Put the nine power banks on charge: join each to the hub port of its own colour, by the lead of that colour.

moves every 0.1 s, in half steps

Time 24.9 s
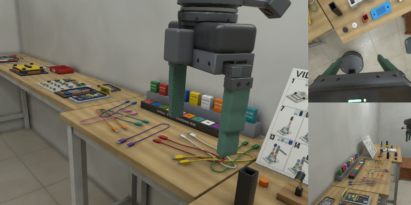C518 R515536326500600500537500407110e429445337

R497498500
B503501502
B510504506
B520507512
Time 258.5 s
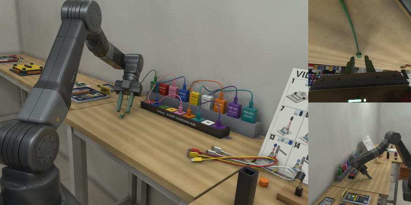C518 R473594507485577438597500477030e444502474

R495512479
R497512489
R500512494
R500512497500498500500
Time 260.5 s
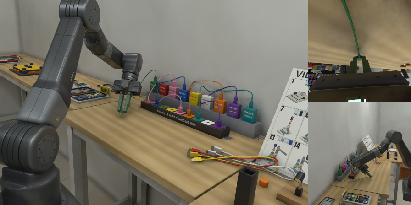C518 R473591505486577438597499477015e443500472

R511456502517504481500
R520462505524508468500
R529472507528512458500
R534480507532514453500
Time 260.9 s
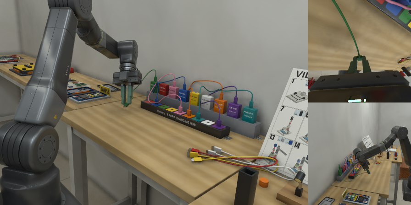C518 R478584507504589454592479468015e439492462

R537484509534516453500
R542486511537516453500
R543486509539516457500
R541486508538514464500
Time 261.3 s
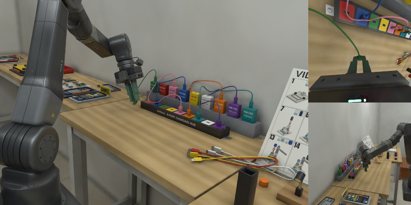C518 R487581509530593477577462449015e434485451

R540486509534512471500
R536484508525510482500
R531482504515508489500
R518488500508504494500
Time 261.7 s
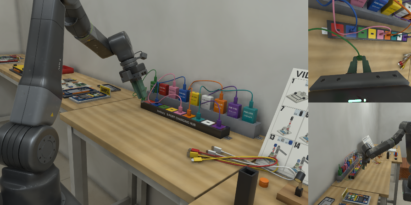C518 R494578511541591489569462438015e434483445

hold
hold
hold
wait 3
Re500508497
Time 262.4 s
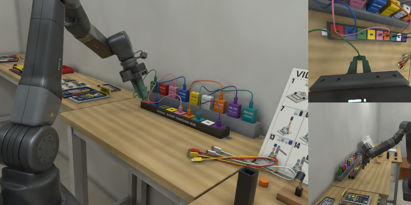C518 R494578511541591490568462438015e434482444

R500496497e498514493
Re498520490
Re497526489
Re497532489
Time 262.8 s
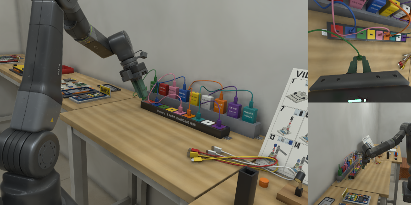C518 R494578511541591490568462438015e433486442

R500498500e497534489
Re497534489
Re497534489
Re497534489
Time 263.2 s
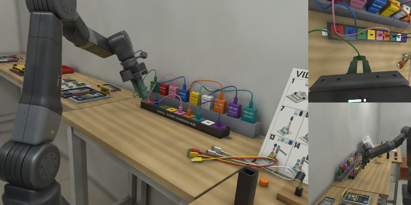C518 R494578511541591490568462438015e432494440

R500500497e498532490
Re498526493
Re498518496
hold
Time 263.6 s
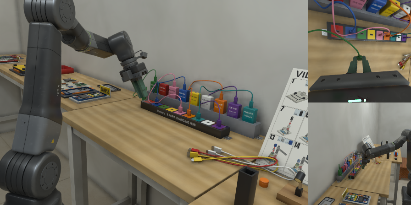C518 R494578511541591490568462438015e432499438

hold
hold
hold
hold
R510498501507502495500
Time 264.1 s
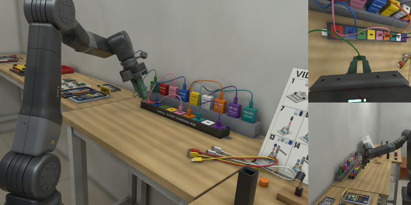C518 R494578511541591490568462438015e432499438

R523496504514504491500
R532494507525502485500
R534494510533500478500
R537494509543498477500
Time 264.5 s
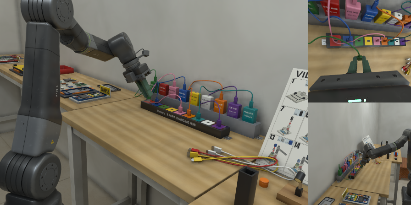C518 R500577513551586504563466431015e431498433

R542494513550494478500
R542494516554492482500
R541498518552490487500
R535506518548490495500
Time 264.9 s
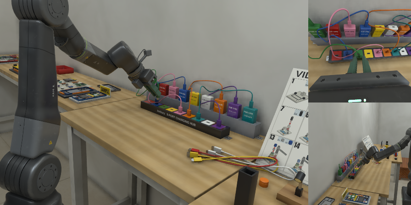C518 R509576517560571536563485424015e431496425

R532514518540490501500
R526522516523494504500
R520526510
R510520507501498501500
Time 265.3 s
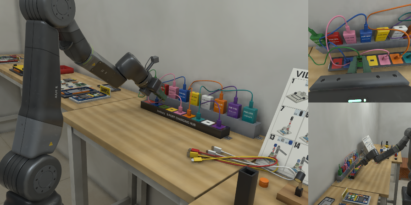C518 R515581520557564551567500426015e435497427

R503510500
R500504497
R500504497
hold
